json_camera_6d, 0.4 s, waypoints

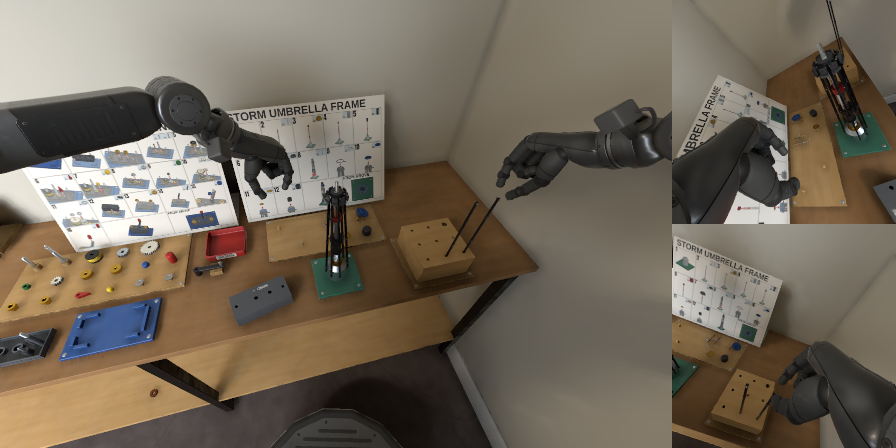R 306 -66 484, -32 62 72, -15 -78 61, 6, tips 15 31 124, 15 62 125, 6 44 74, -10 40 66, -21 39 59. L -129 -73 562, 1 67 75, -83 42 -36, 20, tips 15 -22 124, 15 -71 125, 6 -44 75, -10 -41 66, -21 -39 59. Base. Head 1 44. Camera 592, 0 -67 -74
{"right": {"position": [0.306, -0.066, 0.484], "rotation": [-0.937, -0.082, -0.341, -0.153, -0.779, 0.608], "gripper": 0.006, "thumb": [0.015, 0.031, 0.124], "index": [0.015, 0.062, 0.125], "middle": [0.006, 0.044, 0.074], "ring": [-0.010, 0.040, 0.066], "little": [-0.021, 0.039, 0.059]}, "left": {"position": [-0.129, -0.073, 0.562], "rotation": [0.553, 0.619, -0.557, -0.833, 0.415, -0.365], "gripper": 0.020, "thumb": [0.015, -0.022, 0.124], "index": [0.015, -0.071, 0.125], "middle": [0.006, -0.044, 0.075], "ring": [-0.010, -0.041, 0.066], "little": [-0.021, -0.039, 0.059]}, "base": [0.000, 0.000, 0.000], "head": [0.019, 0.766]}

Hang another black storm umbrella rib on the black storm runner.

{"right": {"position": [0.304, -0.042, 0.515], "rotation": [-0.940, -0.081, -0.331, -0.146, -0.783, 0.605], "gripper": 0.006, "thumb": [0.015, 0.031, 0.124], "index": [0.015, 0.062, 0.125], "middle": [0.006, 0.044, 0.075], "ring": [-0.010, 0.040, 0.066], "little": [-0.021, 0.039, 0.059]}, "left": {"position": [-0.129, -0.073, 0.562], "rotation": [0.553, 0.619, -0.558, -0.833, 0.416, -0.365], "gripper": 0.020, "thumb": [0.015, -0.021, 0.125], "index": [0.015, -0.071, 0.125], "middle": [0.006, -0.043, 0.074], "ring": [-0.010, -0.041, 0.067], "little": [-0.021, -0.039, 0.059]}, "base": [0.000, 0.000, 0.000], "head": [0.017, 0.765]}
